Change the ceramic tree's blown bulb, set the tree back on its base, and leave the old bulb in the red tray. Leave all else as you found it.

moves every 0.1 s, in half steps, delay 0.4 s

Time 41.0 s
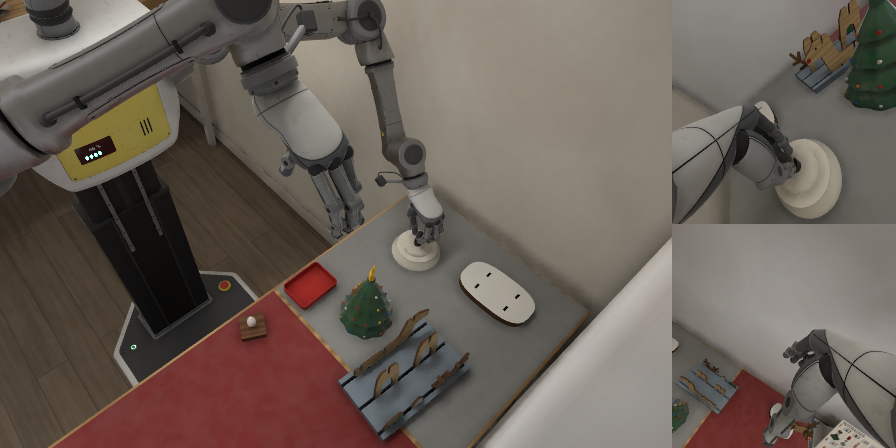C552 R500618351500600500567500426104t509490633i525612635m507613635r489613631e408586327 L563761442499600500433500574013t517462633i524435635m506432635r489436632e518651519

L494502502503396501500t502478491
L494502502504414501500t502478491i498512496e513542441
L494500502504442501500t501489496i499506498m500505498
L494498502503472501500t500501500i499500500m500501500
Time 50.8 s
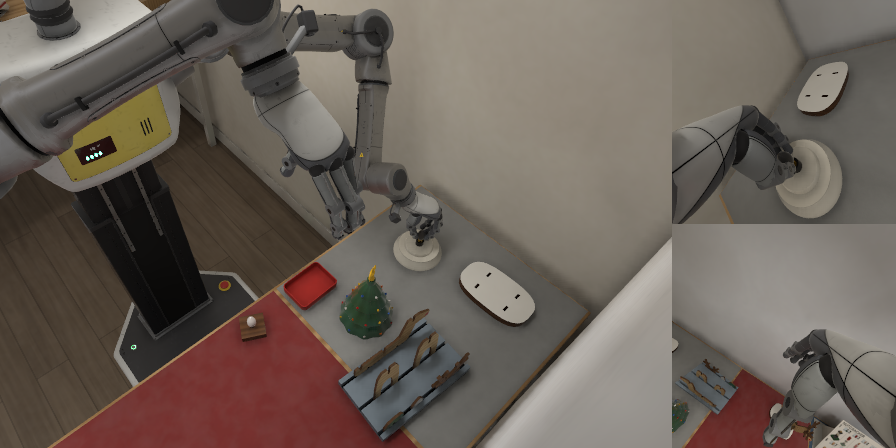C552 R500618350500600500567500426104t509490633i525612635m507613635r489613631e408585327 L565760442500600499402500480013t516462633i525434635m506433635r489438632e522657508

Lt500501500i499500500r500498500
Lt500501500i499500500m500500499r500498500
Lt499503500i499497500m500497500r500496500
Lt499504500i500496500m500496500r500496500
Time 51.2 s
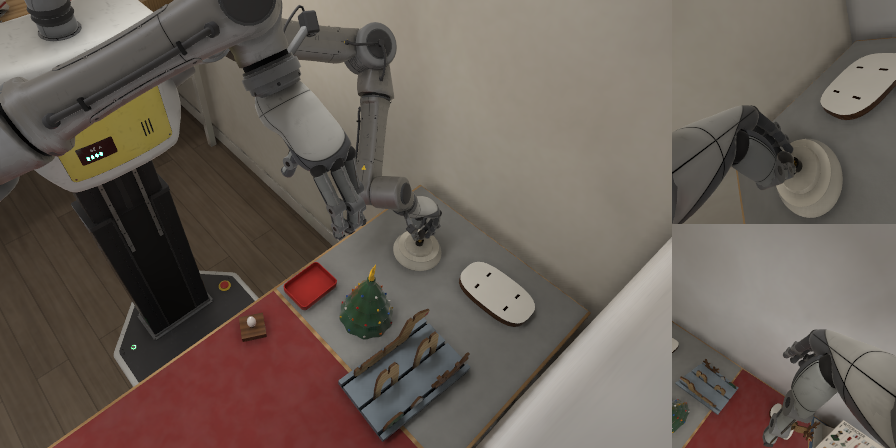C552 R501618351500600500567500426104t509490633i525612635m507613635r489613631e408585327 L564760442500600499413500451015t516463634i526432635m506431636r489438632e523660502

Lt500503500i500496499
L496498501500502500500t500502500i500499500m500499500r500498500
L496498501500522500500t500502500m500501500r500496500
L498498501500548500500r500494500
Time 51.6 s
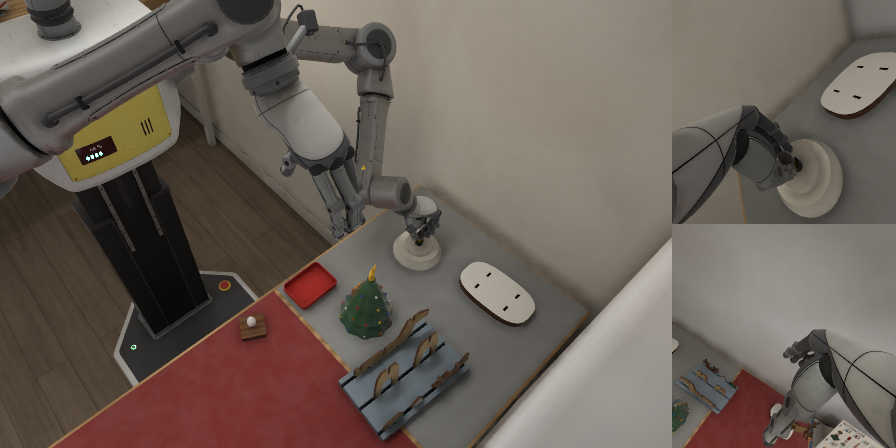C552 R500618351500600500567500426104t509490633i525612635m507613635r489613631e408585327 L564760442500600500413500451019t516465634i525431635m506430635r489436632e523660502

L498496501500578500500t500502501r500496500
L496496501500598500500e490456547
L497496503498608501500
L498496501498610501500
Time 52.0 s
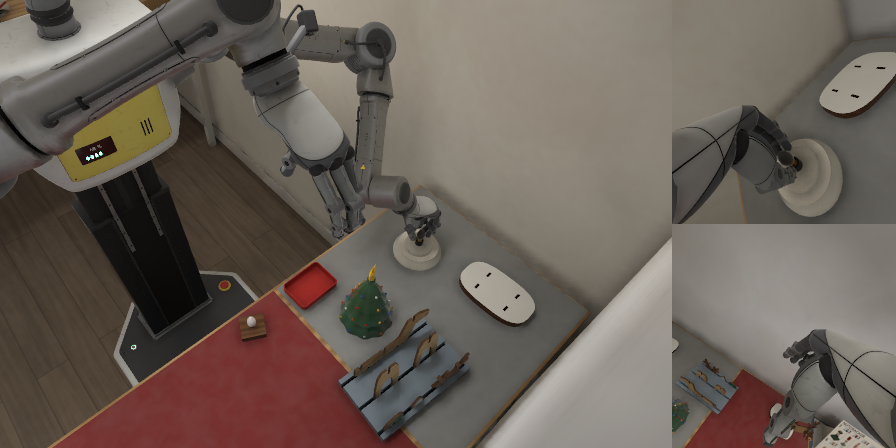C552 R500618351500600500567500426104t509490633i525612635m507613635r489613631e408585327 L564760442500600500410500456025t515469634i525428635m506427635r489431632e523659503

L498496501498610501500
L496496501498610501500
L495498506498610501500
L497498505499612503500
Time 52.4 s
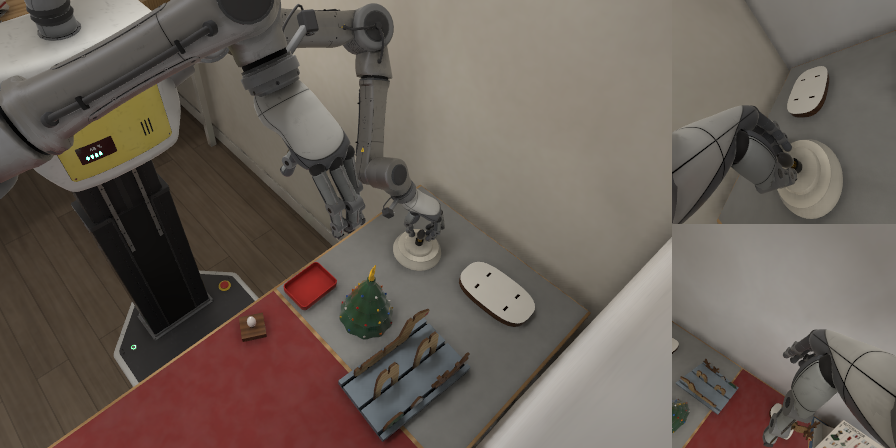C552 R500618351500600500567500426104t509490633i525612635m507613635r489613631e408585327 L564760442500600501402500518027t515471634i525428635m506428635r489427632e521652512

L497498505499610503500
L499498503499610503500e508552460
L498498501499610503500
L498498501501610502500
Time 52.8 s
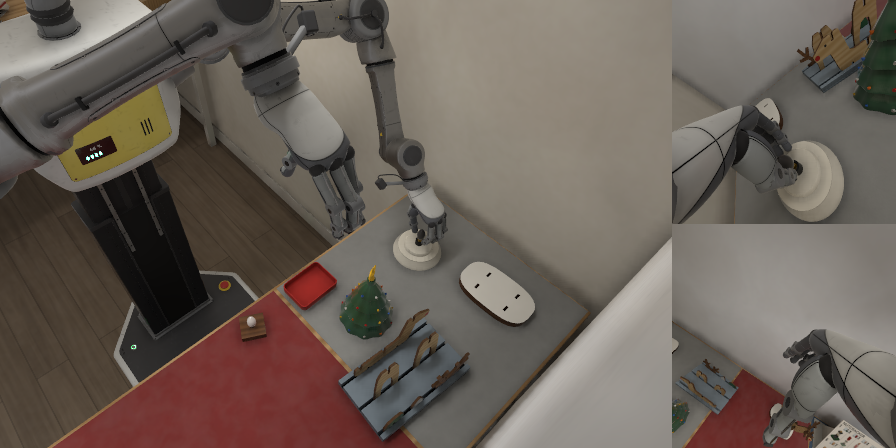C552 R500618350500600500567500426104t509490633i525612635m507613635r489613631e408585327 L564759442501600501442500582027t515471634i525428635m506428635r489427632e518650518

L497496499501610502500
L499496498501610502500
L497496499503610501500
L497496497504610501500
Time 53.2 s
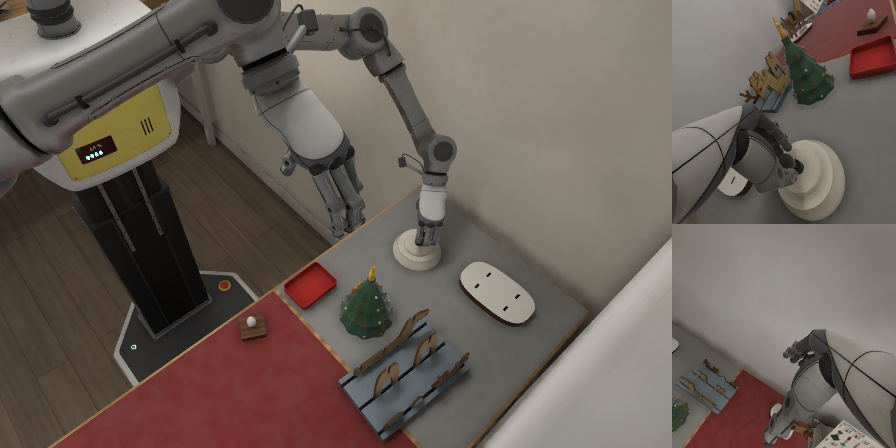C552 R500618351500600500567500426104t509490633i525612635m507613635r489613631e408585327 L565760443501600500517500599027t515471634i525428635m506428635r489427632e519658512

L497494497504610501500
L497494497504610501500
L495494497504610499500
L495494497504610499500
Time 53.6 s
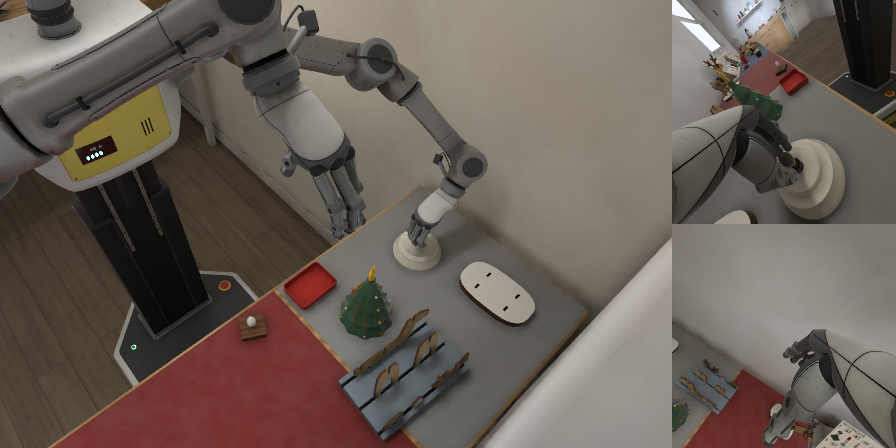C552 R501618351500600500567500426104t509490633i525612635m507613635r489613631e408585327 L565760443501600499581500559027t515471634i525428635m506428635r489427632e524666491

L494494500504610499500
L494494500504610501500
L496494499504610499500
L496494499502610499500
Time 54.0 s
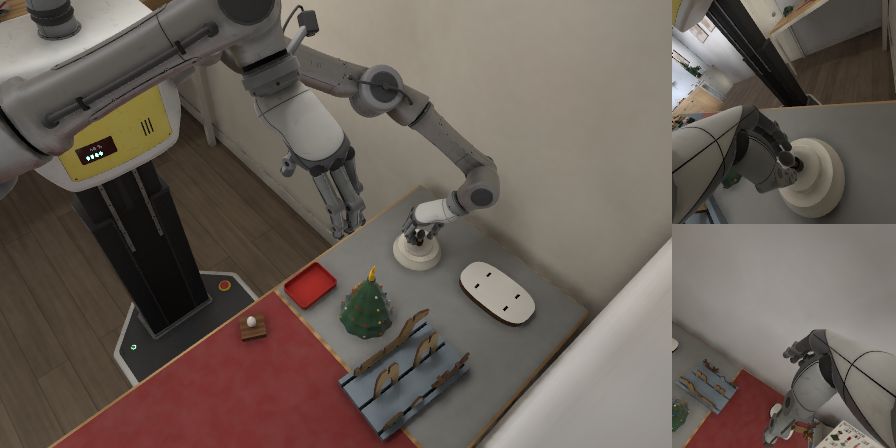C552 R501618350500600500567500426104t509490633i525612635m507613635r489613631e408585327 L565760442500600499599499485027t515471634i525428635m506428635r489427632e527667471

L496494499502610499500
L496496501502610499500e510448499
L496496501502610499500
L496496501502610499500
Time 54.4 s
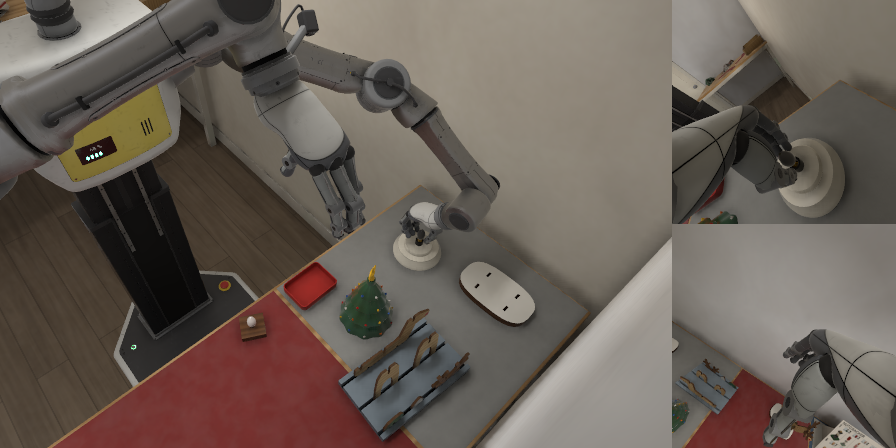C552 R500618351500600500567500426104t509490633i525612635m507613635r489613631e408585327 L565760442500600499560499420027t515471634i525428635m506428635r489427632e529658466

L496496499502610499500
L496496499502610499500
L494496502500608500500
L494496502499606498500t500498500i500501500m500502500r500502500e500464534
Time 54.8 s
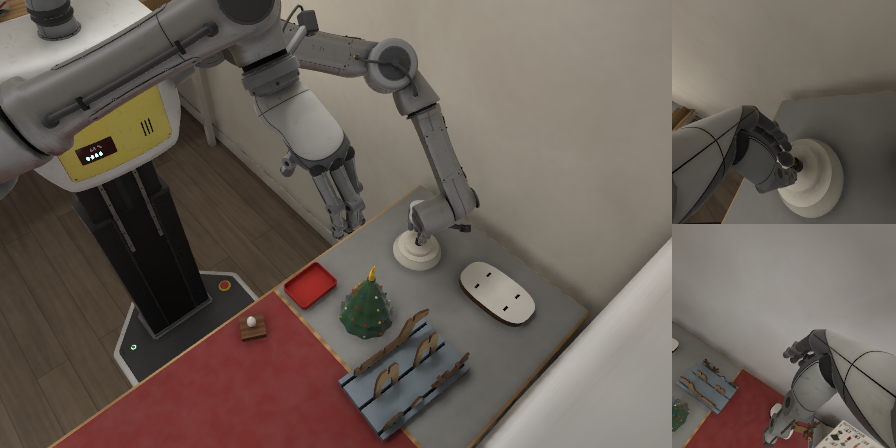C552 R500618351500600500567500426104t509490633i525612635m507613635r489613631e408585327 L565760442500600499486499401027t515471634i525428635m506428635r489427632e532646467

L494496502499592498500t500496499m500501500
L496496499500574500500t501491498i500504499m500502499
L496498501500544500500t500499500i500501500m500501500
Lt500498500i500502500m500501500
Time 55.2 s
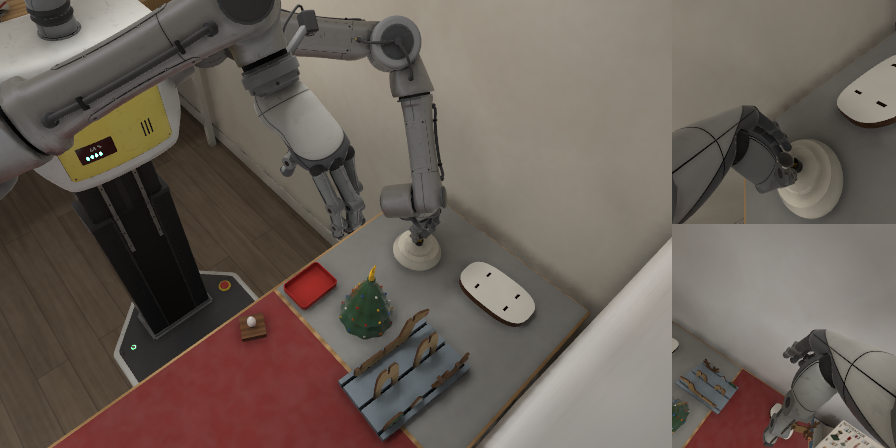C552 R500618351500600500567500426104t509490633i525612635m507613635r489613631e408585327 L565760442500600500421500439027t515471634i525428635m506428635r489427632e533637473

Lt499504501i500500501
Lt500501500m500501500r500502500
Lt500497500i500504500m500504500r500506500
L498496501i500507499m500505500r500506500
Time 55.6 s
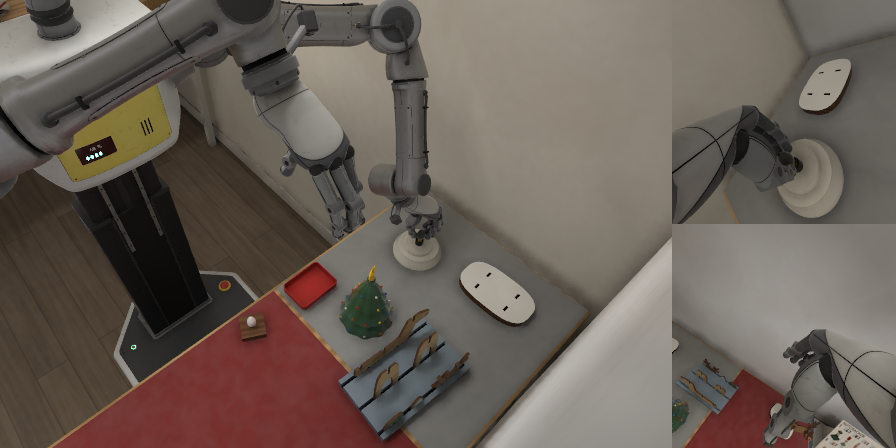C552 R500618351500600500567500426104t509490633i525612635m507613635r489613631e408585327 L564760443500600501401500488019t516465633i525431635m506430635r489429632e532632480

Lm500505500r500506499
Lt500496499i500503499m500501499
Lt501485495i499508497m500503498r500503500
Lt503475491i498513495m500506497
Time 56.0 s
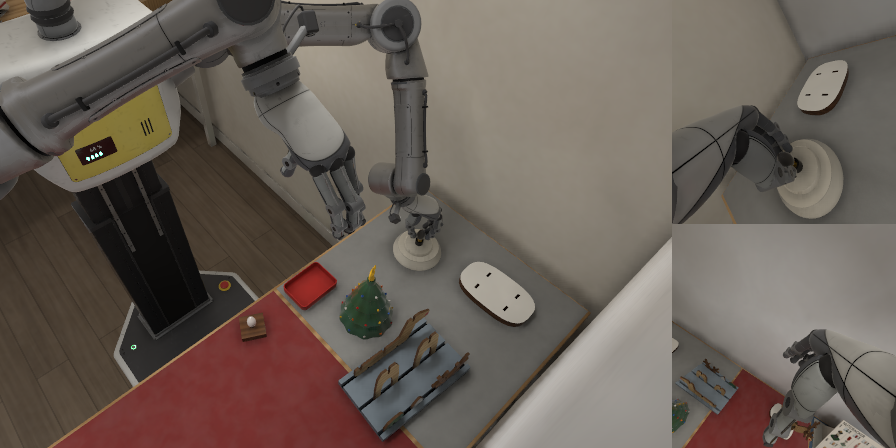C552 R501618350500600500567500426104t509490633i525612635m507613635r489613631e408585327 L565760443500600500401500489020t516467634i525431636m506431635r489431632e532632480

Lt503473489i497515494m500508496
Lt502476491i498514495m500508497
Lt501482494i498511496m500506498
Lt501482494
